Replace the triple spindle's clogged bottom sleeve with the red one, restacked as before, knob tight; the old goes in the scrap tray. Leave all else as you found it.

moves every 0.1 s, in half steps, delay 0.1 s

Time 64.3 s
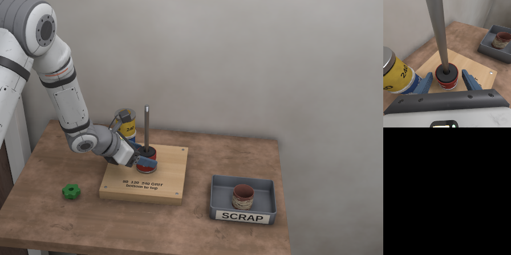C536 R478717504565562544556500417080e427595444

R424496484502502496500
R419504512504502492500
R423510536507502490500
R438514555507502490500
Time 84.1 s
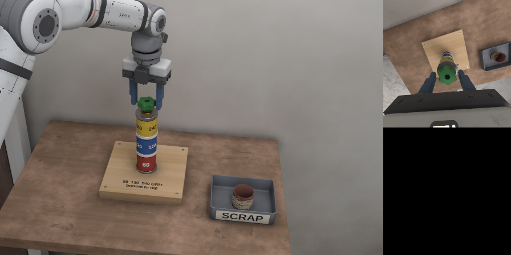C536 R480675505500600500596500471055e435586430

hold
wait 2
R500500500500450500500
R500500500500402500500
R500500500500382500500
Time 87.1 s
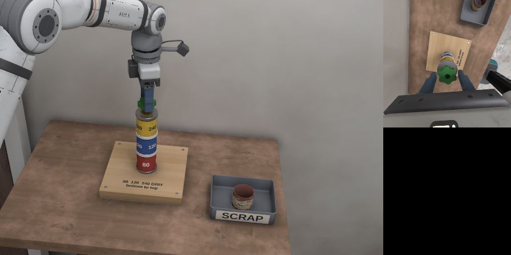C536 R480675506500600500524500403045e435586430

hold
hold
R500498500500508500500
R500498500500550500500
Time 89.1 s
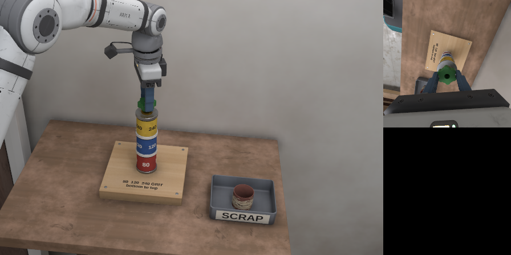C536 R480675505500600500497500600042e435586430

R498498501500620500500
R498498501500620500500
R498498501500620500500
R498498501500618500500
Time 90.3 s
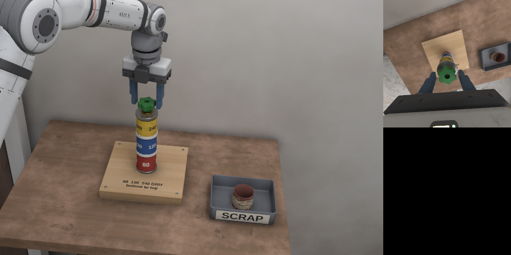C536 R480675506500600500596500471055e434586430

R500500500500450500500
R500500500500402500500
R500500500500382500500
R500500500500382500500
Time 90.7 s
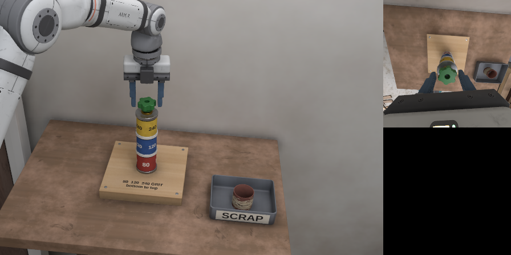C536 R480675506500600500596500528055e434586430

R500500497500382500500
R500498497500380500500
R500498500500380500500
R500500500500380500500
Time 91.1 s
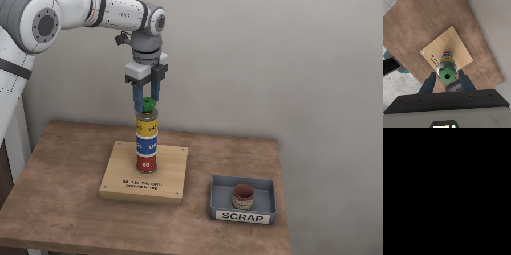C536 R480675505500600500539500592055e434586430

R500500500500380500500
R500498500500382500500
R500498500500382500500
R500500500500380500500
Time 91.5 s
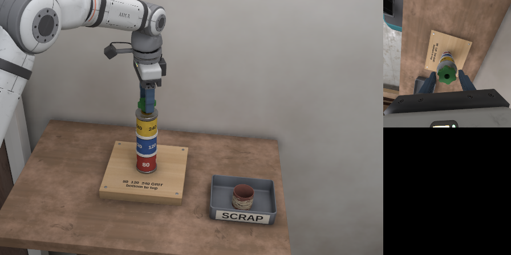C536 R480675505500600500453500588055e435586430

R500500500499380498500
R500500500499382498500
R500500500500382500500
R500500500500380500500
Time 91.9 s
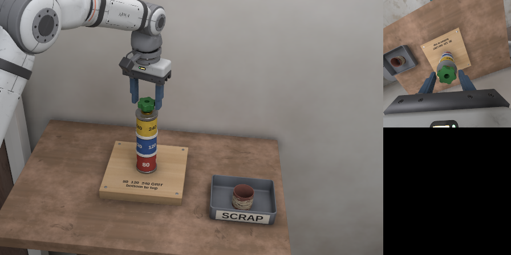C536 R480675506500600500402500519055e435586430

R500500500500380500500
R499500498500380500500
R500500500500380500500
R502498499500382500500
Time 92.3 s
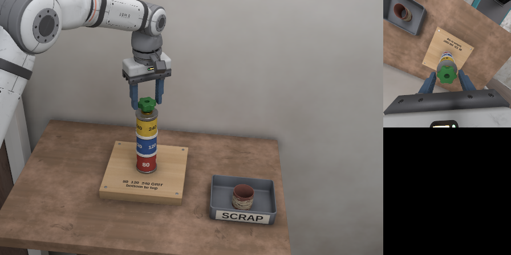C536 R480675505500600500424500435055e435586430

R500500500500382500500
R500500500502382499500
R500500500502382499500
R499498498499390498478
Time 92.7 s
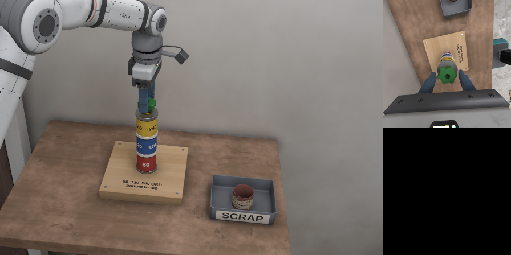C536 R480675506500600500501500400055e435586430

R500500500499432498500
R500500500500476500500
hold
hold
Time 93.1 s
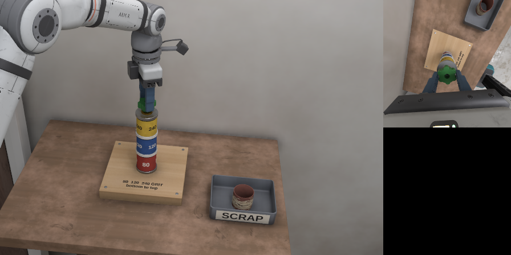C536 R480675505500600500532500405042e434586430

hold
R500500500501508502500
R500500500501550502500
R500500500500594500500
R500500500500614500500
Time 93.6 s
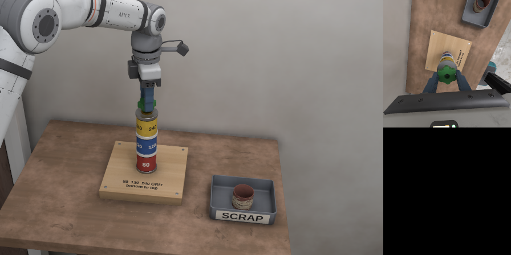C536 R480675505500600500507500400042e435586430

R500500500501618502500
R500500500500620500500
R500500500500620500500
R500500500502620499500
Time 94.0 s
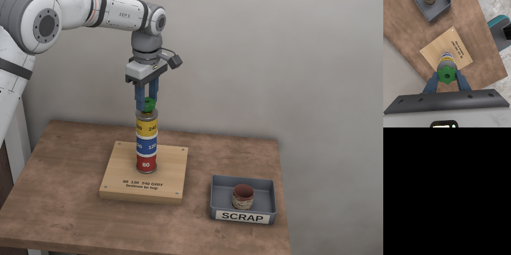C536 R480675505500600499427500431042e435586430

R500500500502620499500
R500500500502620499500
R499500498500618500500
R499500498500618500500
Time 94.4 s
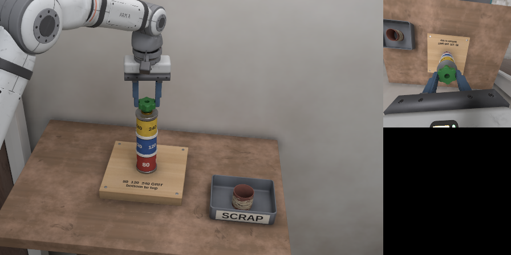C536 R480675506500600500401500513042e435586430

R499500498500620500500
R499500498500620500500
R499500498500620500500
R499500498500620500500
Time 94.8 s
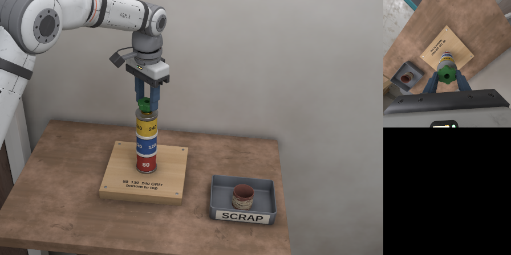C536 R480675505500600500448500585042e435586430

R497500500500620500500
R497500500500618500500
R497500500500618500500
R498500501500620500500
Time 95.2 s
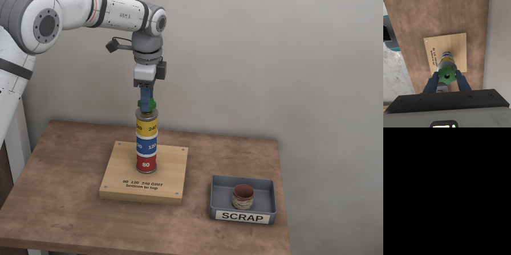C536 R480675505500600500533500594042e435586430

R498500501500620500500
R498500501500620500500
R498500501500620500500
R498500501500618500500
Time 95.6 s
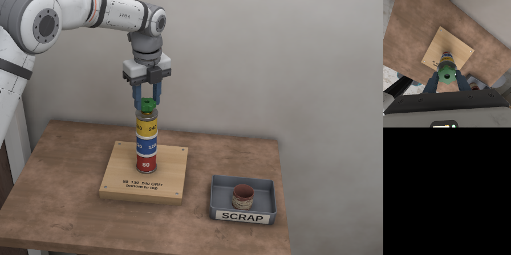C536 R480675505500600500594500533042e435586430

R498500501500608500513
R498498501500568500500
hold
R500500500500504500500
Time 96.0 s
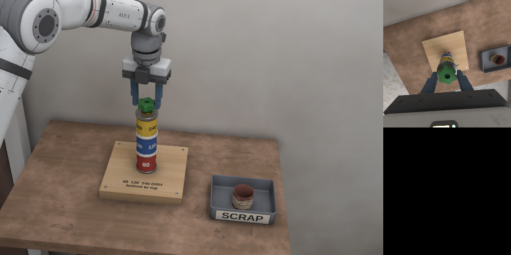C536 R480675506500600500596500471055e434586430

R502500499
hold
hold
hold
R500500500500452500500
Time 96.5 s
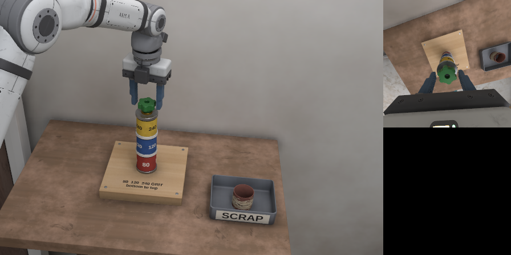C536 R480675505500600500596500471055e435586430

R500500500500404500500
R500500500500388500500
R500500500500386500500
R500500500500386500500
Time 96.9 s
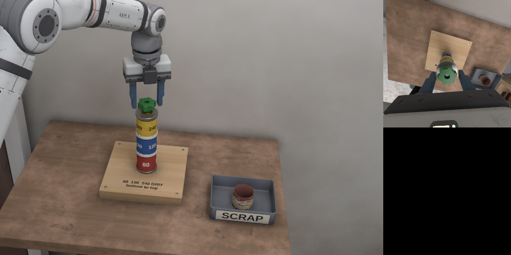C536 R480675506500600500589500546055e435586430

R500500500500386500500
R499498498500386500500
R499498498500386500500
R500500500500386500500
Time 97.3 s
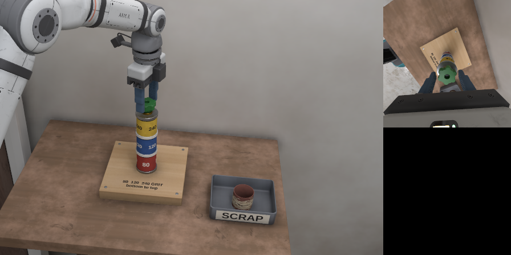C536 R480675505500600500524500597055e434586430

R500500500500386500500
R500500500500386500500
R500498500500384500500
R500500500500384500500
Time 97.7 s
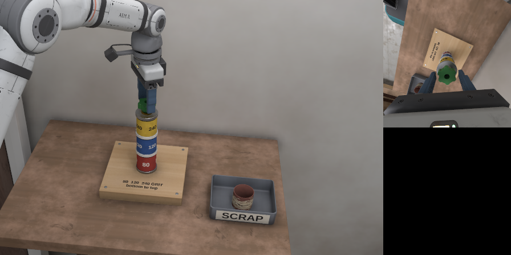C536 R480675505500600500443500582055e435586430

R500500500499386498500
R502500499499386498500
R500500500500386500500
R500500500500386500500
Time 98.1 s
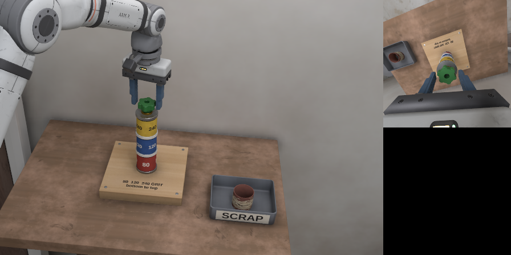C536 R480675506500600500401500511055e435586430

R500500500500386500500
R499498498500386500500
R500500500500386500500
R500500500500386500500
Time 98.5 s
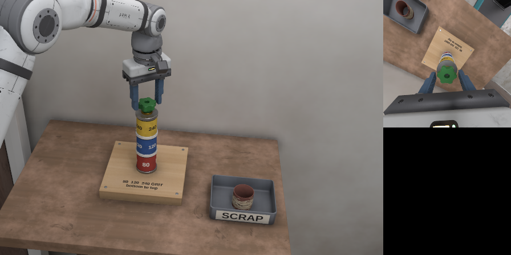C536 R480675505500600500427500432055e435586430

R500500500500386500500
R500498500500386500500
R500498500502388499500
R500500500502404499500
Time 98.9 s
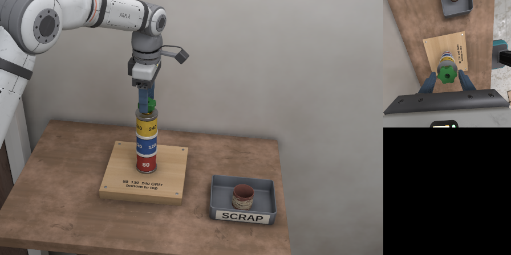C536 R480675506500600500502500400055e435586430

R499500498500428500478
R502500499500460500500
R500500500500486500500
hold
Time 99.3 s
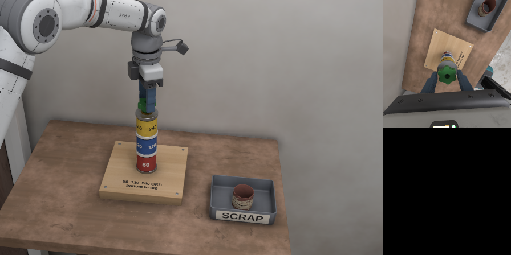C536 R480675505500600500536500407043e435586430

hold
hold
R500500500500508500500
R500500500500548500500
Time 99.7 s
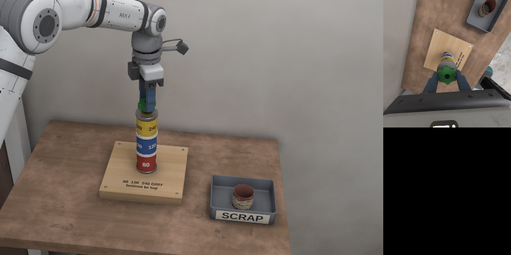C536 R480675505500600500534500406042e435586430

R500500500500592500500
R500500500500610500500
R500500500500614500500
R500500500500614500500
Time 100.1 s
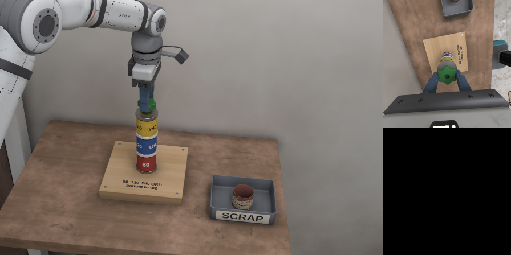C536 R480675505500600500461500408042e435586430

R498500501500614500500
R498500501500616500500
R498500501500616500500
R498500501500614500500
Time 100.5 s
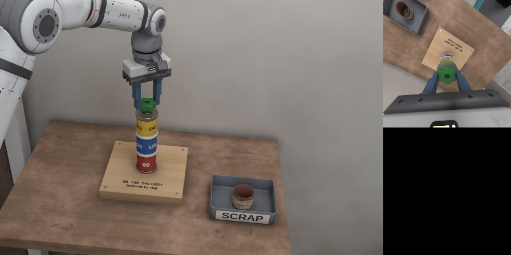C536 R480675505500600500405500469042e435586430

R500500500501614502500
R500500500501614502500
R500500500500614500500
R500500500500614500500
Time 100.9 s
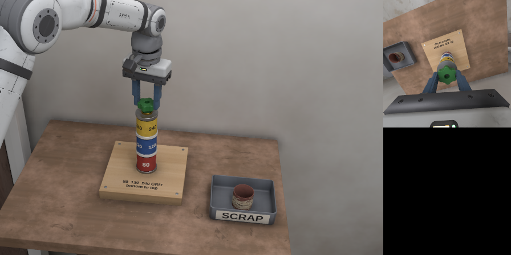C536 R480676505500600500414500551042e435586430

R500500500500616500500
R500500500500616500500
R500500500500614500500
R500500500500614500500
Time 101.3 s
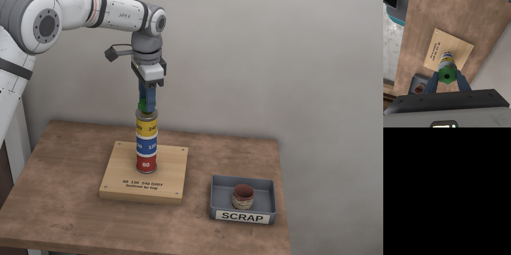C536 R480676505500600500482500598042e435586430

R500500500500614500500
R500500500500614500500
R500500500500616500500
R500500500500616500500
